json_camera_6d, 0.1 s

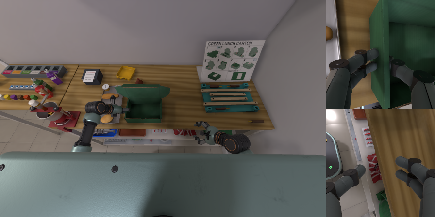R 194 130 668, -40 -2 92, 21 -98 6, 47, tips 0 -33 145, 12 31 147, -12 32 146. L -248 14 785, 34 6 94, 94 -9 -34, 8, tips 0 13 146, 12 -11 147, -12 -12 147. Base. Head 1 62. Camera 760, 0 -47 -88
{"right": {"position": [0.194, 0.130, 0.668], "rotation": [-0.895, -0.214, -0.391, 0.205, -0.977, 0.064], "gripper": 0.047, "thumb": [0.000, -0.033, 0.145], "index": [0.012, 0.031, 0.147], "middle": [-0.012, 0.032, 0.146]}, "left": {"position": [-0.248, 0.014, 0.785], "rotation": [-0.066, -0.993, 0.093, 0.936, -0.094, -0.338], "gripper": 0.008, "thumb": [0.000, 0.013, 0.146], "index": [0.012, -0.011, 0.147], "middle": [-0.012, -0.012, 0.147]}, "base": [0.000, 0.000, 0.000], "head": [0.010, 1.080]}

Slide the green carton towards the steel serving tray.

{"right": {"position": [0.194, 0.130, 0.668], "rotation": [-0.895, -0.213, -0.391, 0.205, -0.977, 0.063], "gripper": 0.048, "thumb": [0.000, -0.033, 0.145], "index": [0.012, 0.031, 0.146], "middle": [-0.012, 0.032, 0.146]}, "left": {"position": [-0.249, 0.013, 0.772], "rotation": [-0.067, -0.993, 0.092, 0.936, -0.095, -0.340], "gripper": 0.012, "thumb": [0.000, 0.016, 0.145], "index": [0.012, -0.014, 0.146], "middle": [-0.012, -0.015, 0.146]}, "base": [0.000, 0.000, 0.000], "head": [0.009, 1.080]}
